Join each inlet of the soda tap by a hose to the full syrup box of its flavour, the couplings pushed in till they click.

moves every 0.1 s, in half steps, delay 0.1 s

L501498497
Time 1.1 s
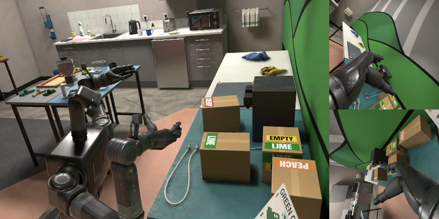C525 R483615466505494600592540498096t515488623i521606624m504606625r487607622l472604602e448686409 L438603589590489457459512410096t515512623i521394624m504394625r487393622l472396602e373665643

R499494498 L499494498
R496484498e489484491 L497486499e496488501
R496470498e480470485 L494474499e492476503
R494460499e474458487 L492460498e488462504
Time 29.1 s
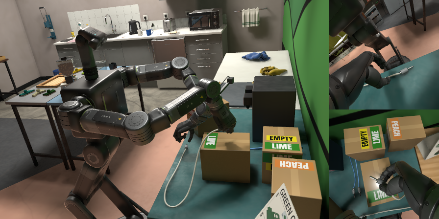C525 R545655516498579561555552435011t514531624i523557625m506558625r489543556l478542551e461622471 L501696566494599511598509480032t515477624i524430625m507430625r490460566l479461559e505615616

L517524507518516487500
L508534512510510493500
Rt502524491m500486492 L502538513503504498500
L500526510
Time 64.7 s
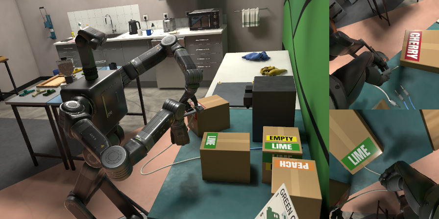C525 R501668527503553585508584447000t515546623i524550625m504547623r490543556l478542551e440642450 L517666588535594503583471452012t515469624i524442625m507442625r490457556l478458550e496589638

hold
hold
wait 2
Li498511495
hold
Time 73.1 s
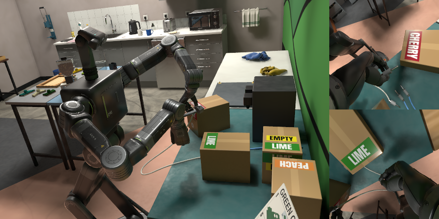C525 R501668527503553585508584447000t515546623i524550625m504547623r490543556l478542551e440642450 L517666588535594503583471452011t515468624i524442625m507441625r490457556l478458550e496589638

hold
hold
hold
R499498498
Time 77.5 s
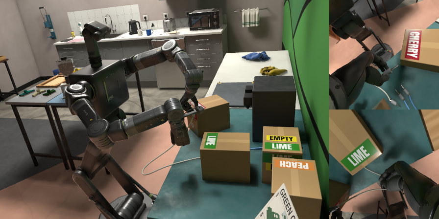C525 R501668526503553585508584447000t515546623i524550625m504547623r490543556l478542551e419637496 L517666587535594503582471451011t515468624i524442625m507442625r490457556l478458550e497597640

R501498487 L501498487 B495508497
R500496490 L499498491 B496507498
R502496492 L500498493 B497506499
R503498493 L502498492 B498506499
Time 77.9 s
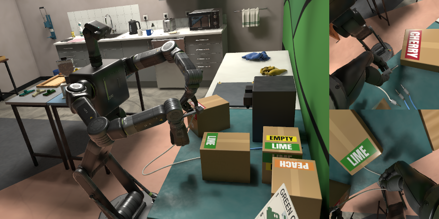C525 R500668526503553584508584446000t515546623i524550625m504547623r490543556l478542551e418636500 L517666587535593503582470451011t515468624i524442625m507442625r490457556l478458550e496597640

R504498495500498500500 L501498494 B498505498
R502498496 L501498497 B498503498
L499496498498498501500 B498502499
R497496499
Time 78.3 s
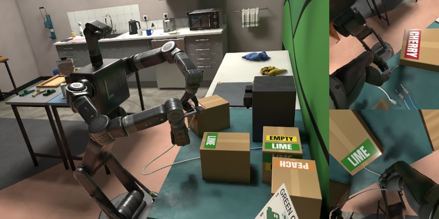C525 R501668526503553585508584447000t515546623i524550625m504547623r490543556l478542551e419635502 L517666586535594503582471451011t515468624i524442625m507442625r490457556l478458550e495598640

hold
hold
hold
hold
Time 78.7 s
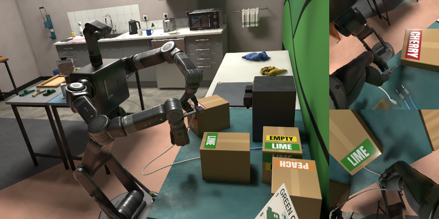C525 R501668526503553585508584447000t515546623i524550625m504547623r490543556l478542551e418635502 L517666586535594502582471451011t515468624i524442625m507442625r490457556l478458550e495598640

hold
hold
hold
hold
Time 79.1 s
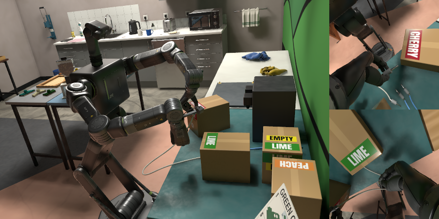C525 R501668526503553585508584447000t515546623i524550625m504547623r490543556l478542551e418635502 L517666586535594502582471451011t515468624i524442625m507442625r490457556l478458550e495598640

hold
hold
hold
hold
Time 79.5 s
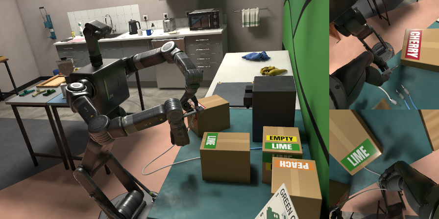C525 R501668526503553585508584447000t515546623i524550625m504547623r490543556l478542551e418635502 L517666586535594502582471451011t515468624i524442625m507442625r490457556l478458550e495598640

hold
hold
hold
hold
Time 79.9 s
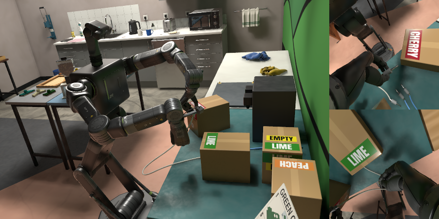C525 R501668526503553585508584447000t515546623i524550625m504547623r490543556l478542551e418635502 L517666586535594502582471451011t515468624i524442625m507442625r490457556l478458550e495598640

hold
hold
hold
Lt503478492i498512495
hold
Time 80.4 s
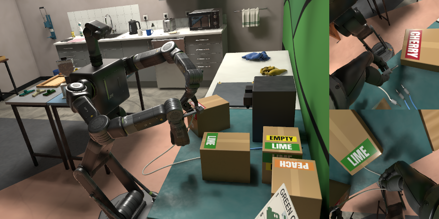C525 R501668526503553585508584447000t515546623i524550625m504547623r490543556l478542551e418635502 L517666586535594502582471451011t515468624i524442625m507442625r490457556l478458550e495598640

hold
hold
hold
hold
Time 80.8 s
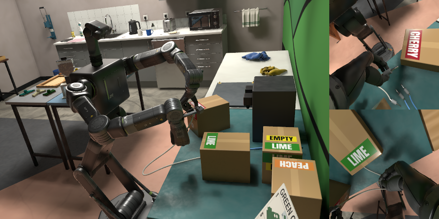C525 R501668526503553585508584447000t515546623i524550625m504547623r490543556l478542551e418635502 L517666586535594502582471451011t515468624i525443625m507442625r490457556l478458550e495598640

hold
hold
hold
hold
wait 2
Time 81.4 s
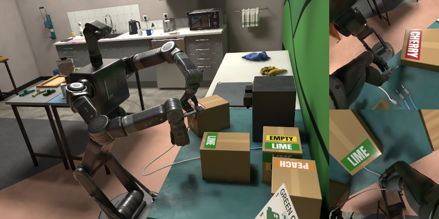C525 R501668526503553585508584447000t515546623i524550625m504547623r490543556l478542551e418635502 L517666586535594502582471451011t514468624i525443625m507442625r490457556l478458550e495598640

hold
hold
hold
hold
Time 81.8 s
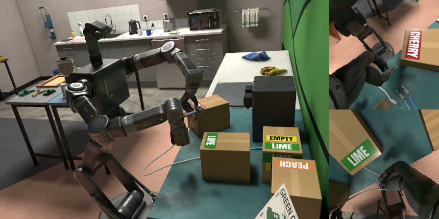C525 R501668526503553585508584447000t515546623i524550625m504547623r490543556l478542551e418635502 L517666586535594502582471451011t514468624i525443625m507442625r490457556l478458550e495598640

Lt505478492m498511495
hold
hold
hold
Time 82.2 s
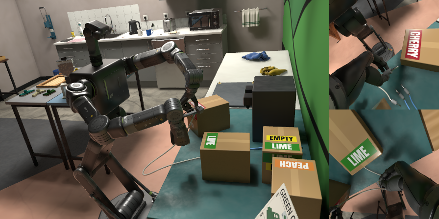C525 R501668526503553585508584447000t515546623i524550625m504547623r490543556l478542551e418635502 L517666586535594502582471451000t517458621i523448623m505448622r490457556l478458550e495598640

Lt501489495i498507498m500503499
Lt498510504i500495502m501493504r500502504l501501504
Lt498506504i500499502m501497504r500503510l501503509
Lt499504504i500501502
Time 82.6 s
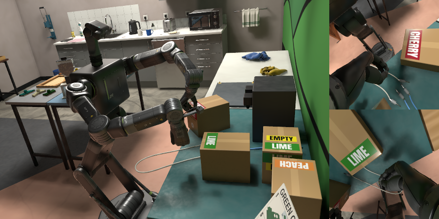C525 R501668526503553585508584447000t515546623i524550625m504547623r490543556l478542551e418635502 L517666586535594502582471451000t516459622i523446624m506448623r490458558l478459553e495598640

Lt500498501m500502501
Lt500496501i500504500m500503501
Lt500494498i500504498m500502499
Lt501485495i498509497m500507497r500500498l501499498
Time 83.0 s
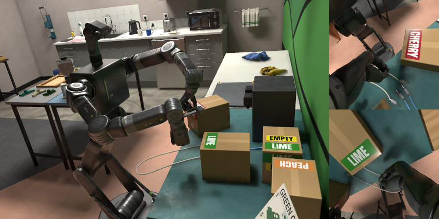C525 R501668526503553585508584447000t515546623i524550625m504547623r490543556l478542551e418635502 L517666586535594502582471451000t515459625i524448626m506449626r490460566l478461559e495598640

Lt502477490i497512495m499511494r500500497
Lt503477489m499511494l501499497
Lt503479490r500500497l501500497
Lt502482492i497509496m498508496r500500497l501500498
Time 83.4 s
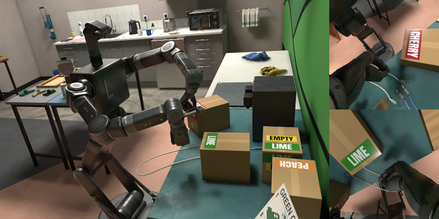C525 R501668526503553585508584447000t515546623i524550625m504547623r490543556l478542551e418635502 L517666586535594502582471451000t516456623i525451625m508451624r490460563l479460556e495598640

Li496509496l500500498
Lt501481491m497509495r500499497l500500498
Lt502479490i496510495m499510494l500500498
Li497511495m500509495r500499497l500499498
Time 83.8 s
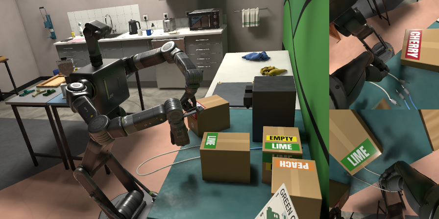C525 R501668526503553585508584447000t515546623i524550625m504547623r490543556l478542551e418635502 L517666586535594502582471451000t514455623i523450625m504452624r490459560l479460554e495598640

Ll500499498 B505503493
Lr500499498 B517507479
Lt503483492l500499499 B530512463
Lm502505497r500499499l500499499 B540516452
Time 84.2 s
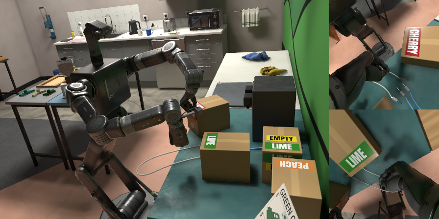C525 R500667522507553584507584446000t515546623i524550625m504547623r490543556l478542551e419635502 L519665582535594501580470448000t515451622i525450625m503455622r490458557l478459552e499598638

Lr500499499l500499499 B545518446
Lr500499499 B544518447
B539515454
B528511466
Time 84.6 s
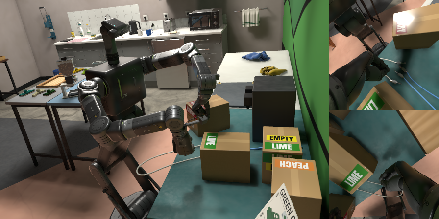C525 R506669505519553582498584446000t515547623i524550625m504547623r490543556l478542551e420635499 L534667562534594496572471437000t516450622i525450625m505454623r490457556l478458551e519599621

B513505483
hold
hold
hold
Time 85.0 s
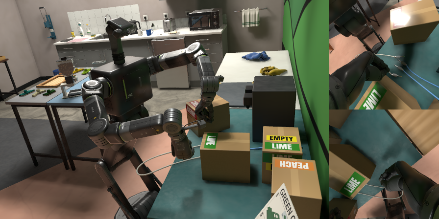C525 R504668501523553581496584446000t515547623i524550625m504547623r490543556l478542551e418635496 L534665556535594494569470434000t516450622i525450625m505454623r490457556l478458551e527597614

hold
hold
hold
hold
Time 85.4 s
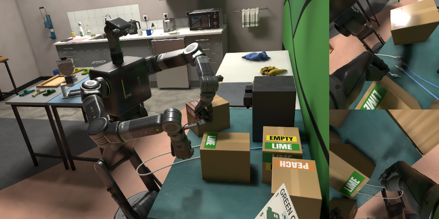C525 R505668500523553582496584446000t515547623i524550625m504547623r490543556l478542551e420635497 L535666555534594494569471434000t516450622i525450625m505454623r490457556l478458551e526598613

hold
hold
hold
L500510522505504504500
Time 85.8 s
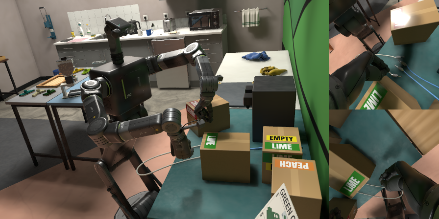C525 R504668500523553581496584446000t515547623i524550625m504547623r490543556l478542551e419635497 L534666556535594494569471434000t516450622i525450625m505454623r490457556l478458551e526598613

L501522543510506508500
L501532568512510511500
L499538583517512515500
L497548590521514517500
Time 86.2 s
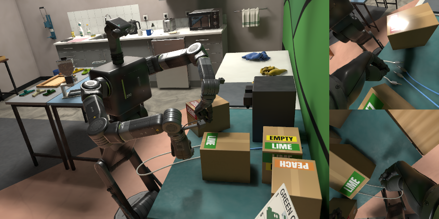C525 R505668500523553582496584446000t515547623i524550625m504547623r490543556l478542551e419635497 L535671565529596499566480428000t516450622i525450625m505454623r490457556l478458551e529600617

L494556589521516517500
L494566582521516517500
L492574573524516517500
L490580560524516517500
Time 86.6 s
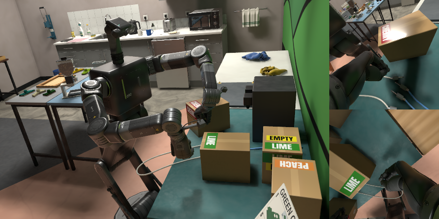C525 R505668500523553581496584446000t515547623i524550625m504547623r490543556l478542551e419635497 L533684583518598512559499419000t516450622i525450625m505454623r490457556l478458551e535606624

L489582547522514514500
L488572540518512509500
L488558535513510508500
L488542535508506504500
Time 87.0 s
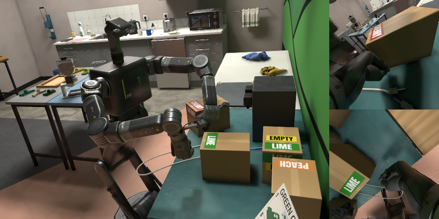C525 R505668500523553581496584446000t515547623i524550625m504547623r490543556l478542551e419635497 L531700594511596526550517415000t516450622i525450625m505454623r490457556l478458551e535618623

L488528532e504512509
L488512532500500500500e507500514
L486502532e509494516
L485498535t502487494i496510496
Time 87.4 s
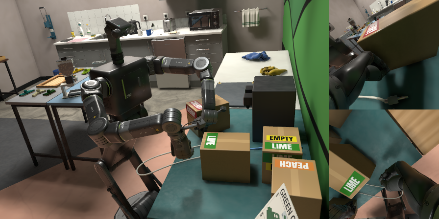C525 R505668500523553582496584446000t515547623i524550625m504547623r490543556l478542551e419635497 L529706599510596527548519415000t516451622i525450625m505457622r490457556l478458551e536621624

L482500541t501491496i496508497m500497501l501500501
L480500548t501493497i497506497m501493503r500500501
L480500552t501494497i497506497m501492504r500501502l501501502
L483500556t501494498m501491504r500501502
